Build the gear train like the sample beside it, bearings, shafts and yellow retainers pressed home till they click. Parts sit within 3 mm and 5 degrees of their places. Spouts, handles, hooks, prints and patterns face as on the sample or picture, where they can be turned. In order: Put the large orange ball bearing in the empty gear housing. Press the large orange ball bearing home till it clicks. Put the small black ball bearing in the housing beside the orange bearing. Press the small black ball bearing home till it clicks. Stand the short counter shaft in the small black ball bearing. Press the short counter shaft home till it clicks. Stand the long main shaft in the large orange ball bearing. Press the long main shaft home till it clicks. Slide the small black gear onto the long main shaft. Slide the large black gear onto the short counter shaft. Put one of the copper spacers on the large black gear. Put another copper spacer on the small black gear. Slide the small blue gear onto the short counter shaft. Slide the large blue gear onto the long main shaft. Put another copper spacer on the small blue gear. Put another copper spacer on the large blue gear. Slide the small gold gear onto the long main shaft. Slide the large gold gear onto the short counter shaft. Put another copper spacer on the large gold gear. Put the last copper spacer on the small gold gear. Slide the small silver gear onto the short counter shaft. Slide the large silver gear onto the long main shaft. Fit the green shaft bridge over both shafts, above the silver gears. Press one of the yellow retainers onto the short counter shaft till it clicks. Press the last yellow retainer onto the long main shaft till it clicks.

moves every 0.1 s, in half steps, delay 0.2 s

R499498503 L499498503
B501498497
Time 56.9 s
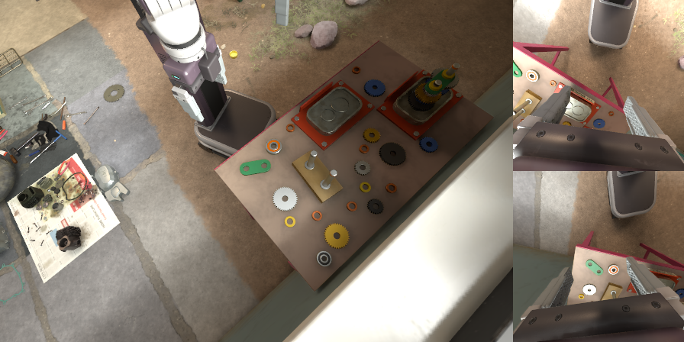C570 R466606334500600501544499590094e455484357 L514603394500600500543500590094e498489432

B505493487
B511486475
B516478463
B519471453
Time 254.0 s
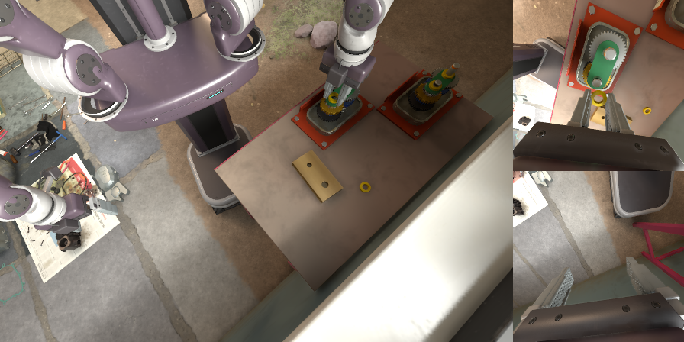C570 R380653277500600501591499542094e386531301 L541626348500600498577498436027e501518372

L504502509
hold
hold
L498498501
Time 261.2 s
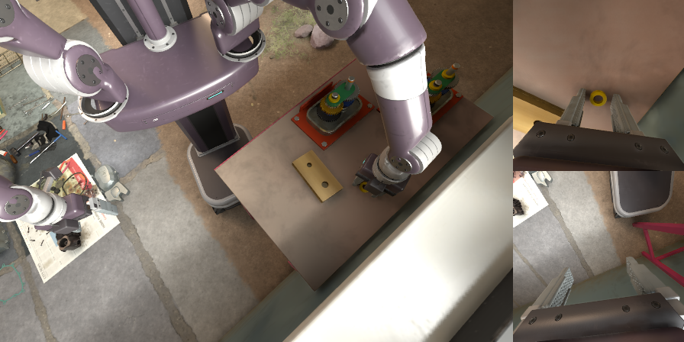C570 R380653276500600501591499542094e386531301 L563658296501600499582499442045e528555334

L500498500500500500460
L498498501500500500473
L499498503
L499494506
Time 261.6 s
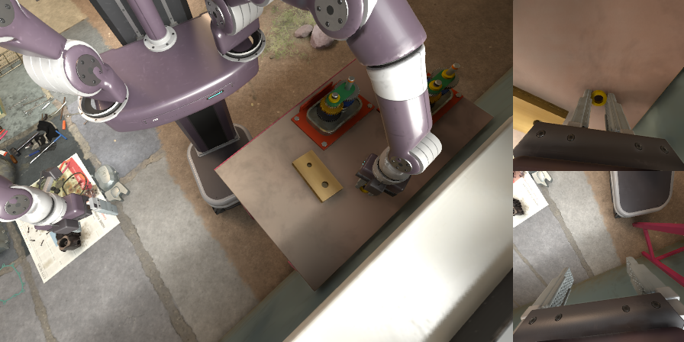C570 R380653276500600501591499542094e386531301 L564658296501600499582499442027e528555334

L499484510
L495470525500498500500
L490456550
L488448568500498500500
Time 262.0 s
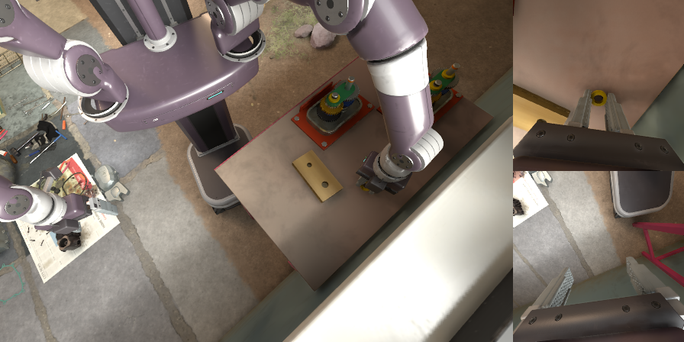C570 R380653276500600501591499542094e386531301 L563656297501600499582499442027e527553335

L485444579501496502500
L484442585501496502500
L485442586503496501500
L485444586503496501500
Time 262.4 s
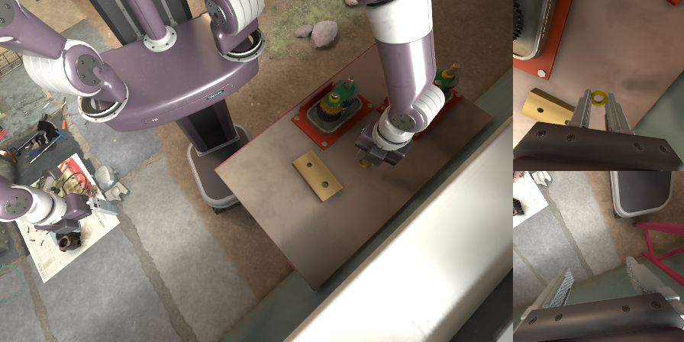C570 R380653277500600501591499542094e386531301 L561645312501600498583498444027e524541344

L485444586501496502500
L485446586501496502500
L485446586503496501500
L484448588503496501500
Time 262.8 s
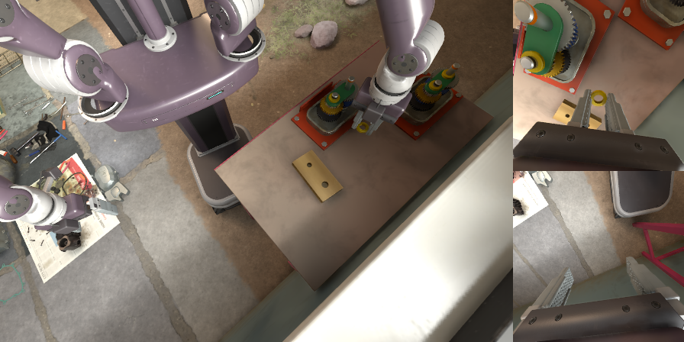C570 R380653276500600501591499542094e386531301 L558633331501600498585498447027e517528358

L485452589503496501500
L486460584503496501500
L486474574
L490492557501498502500
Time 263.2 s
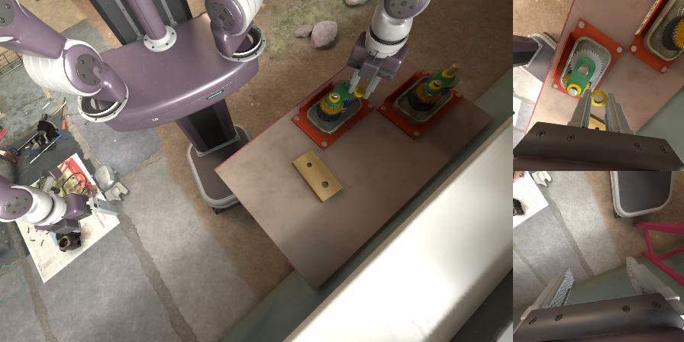C570 R380653277500600501591499542094e386531301 L555622350502600499586498450027e508520371

L495506532501498502500
L499510513
L499506506
hold
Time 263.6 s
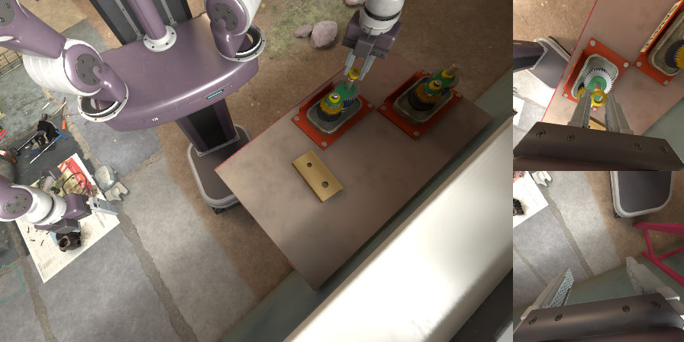C570 R380653277500600501591499542094e386531301 L553621360501600499587499451027e504517376

hold
hold
L500506500
L500514500500498500500
L501514502
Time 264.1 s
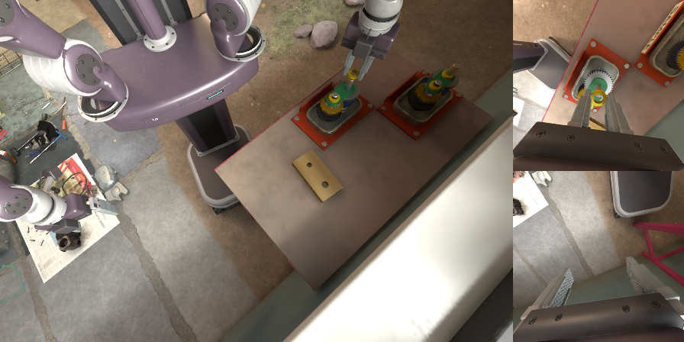C570 R380653277500600501591499542094e386531301 L553622360501600500587499451027e504518376

L501510502
L500508500
L498506501
hold
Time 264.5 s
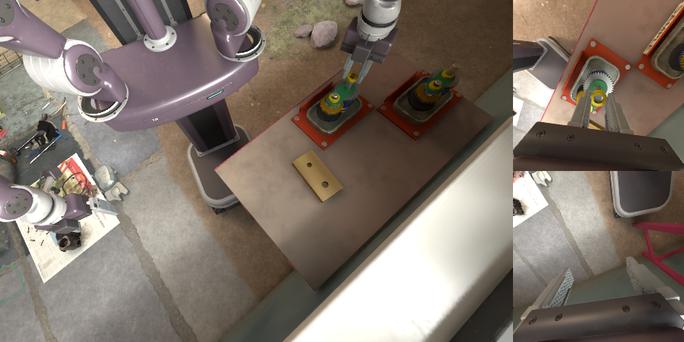C570 R380653277500600501591499542094e386531301 L553625360501600500587499452027e506519376

hold
hold
hold
L500510500
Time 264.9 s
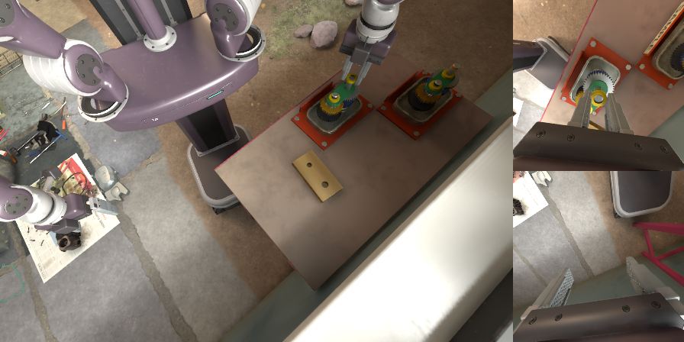C570 R380653277500600501591499542094e386531301 L553626360501600500587499452027e507519375

L500520500
L499526503
L499528503
L498522501
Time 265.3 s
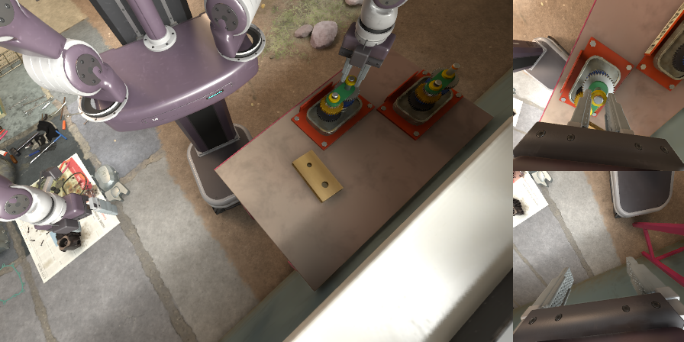C570 R380653277500600501591499542094e386531301 L553628360501600500587499452027e508520375

L500514500
L500510500
L499512503
L499518503
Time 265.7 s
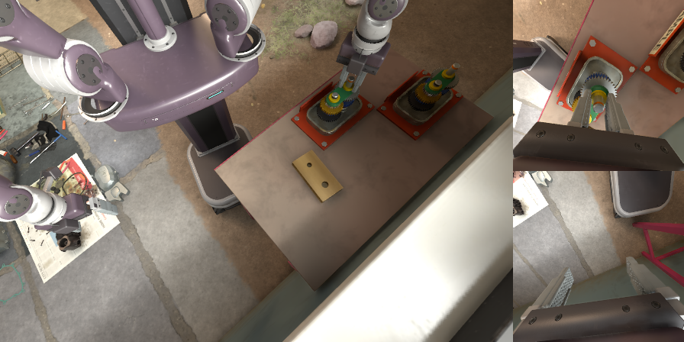C570 R380653277500600501591499542094e386531301 L553633360501600500587499452027e511522374

L500522500
L500528500
L501532502
L501534502501500502500
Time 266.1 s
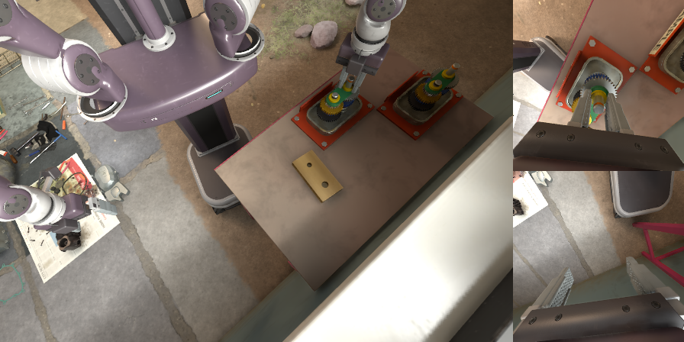C570 R379653277501600501591499542094e386531301 L553633360502600500587498452027e512522374

L501532502
L501520502
L501510502
L500506500
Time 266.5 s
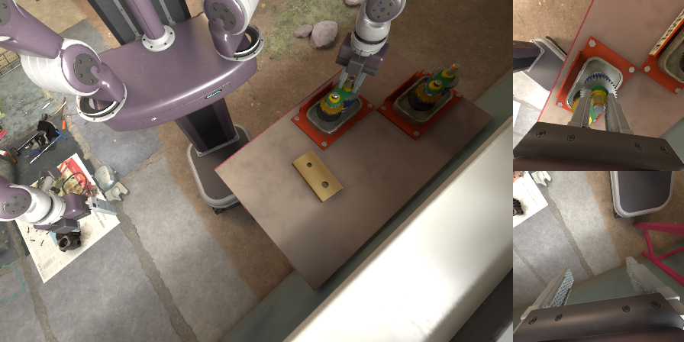C570 R379653277501600501591499542094e386531301 L553633360502600500587499452027e513522373

hold
hold
hold
L501502502
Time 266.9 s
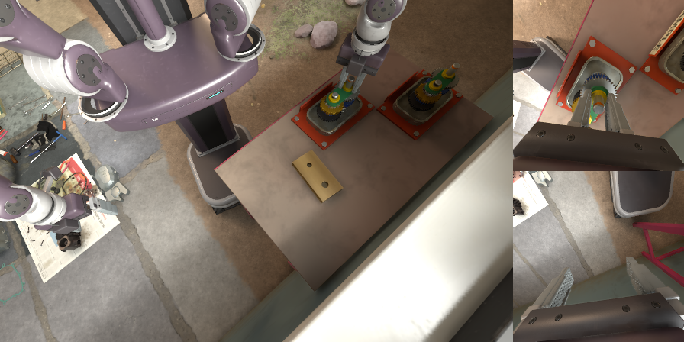C570 R380653277500600501591499542094e386531301 L553633360501600500588499452027e512522374

L501500502
L501498502
hold
hold
L500498500500500500533
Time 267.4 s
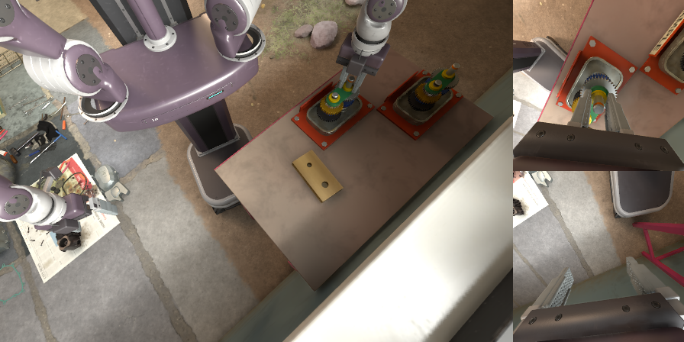C570 R380653277500600501591499542094e386531301 L553633360501600500588499452027e512522374

hold
hold
L499500503
L499492503
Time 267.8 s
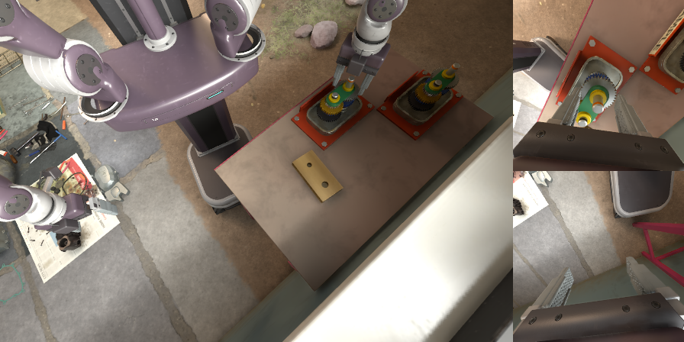C570 R380653277500600501591499542094e386531301 L553633360501600500588499452060e512522374

L499480503
L509464506
L526444514
L544434523
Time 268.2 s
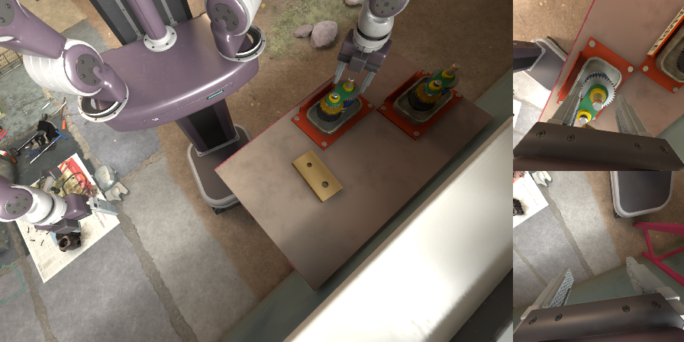C570 R380653277500600501591499542094e386531301 L553630360501600500588499452060e510521374

L561434531
L565442534
L560454530
L546472522
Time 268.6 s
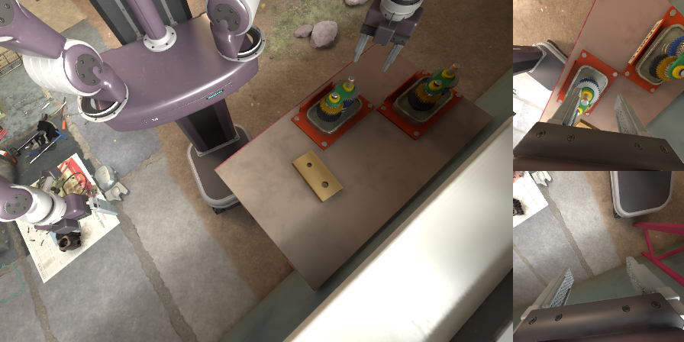C570 R380653277500600501591499542094e386531301 L564616366501600500588499452060e509518377

L527490516
L514500510
hold
hold
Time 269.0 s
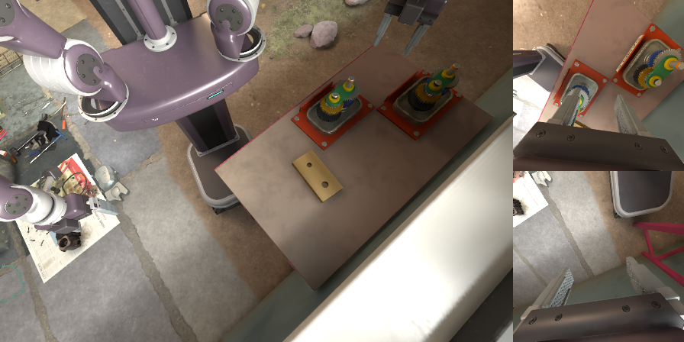C570 R380653277500600501591499542094e386531301 L573611370501600500588500452060e513519379

hold
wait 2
L499498498
hold
hold
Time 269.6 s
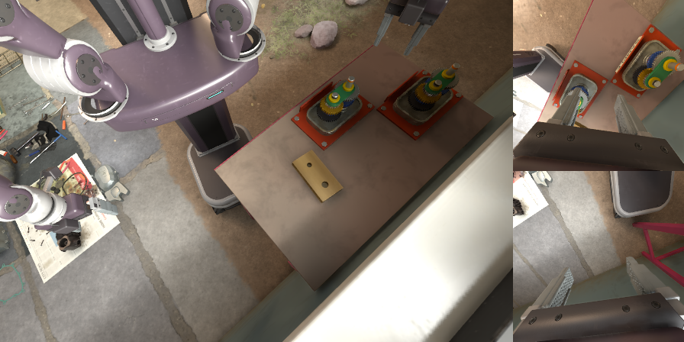C570 R380653277500600501591499542094e386531301 L573612370501600500588499452060e514519379

hold
hold
hold
hold
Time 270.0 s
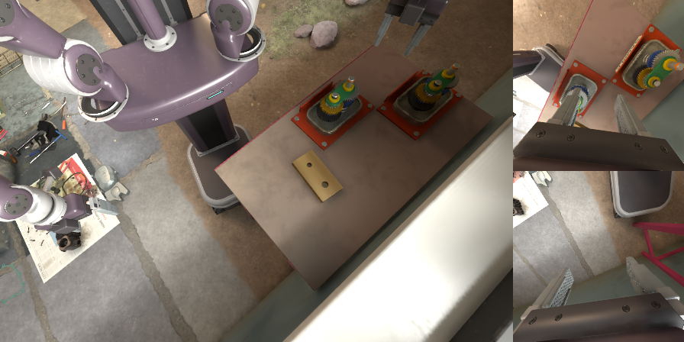C570 R380653277500600501591499542094e386531301 L573611370501600500588499452060e514519379

hold
hold
hold
hold
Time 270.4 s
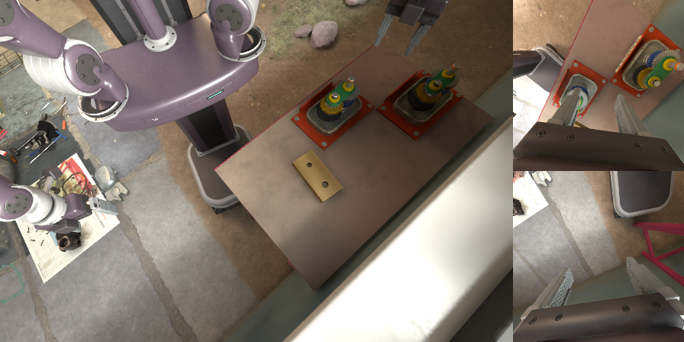C570 R380653277500600501591499542094e386531301 L573611370501600500588499452060e514519379

done
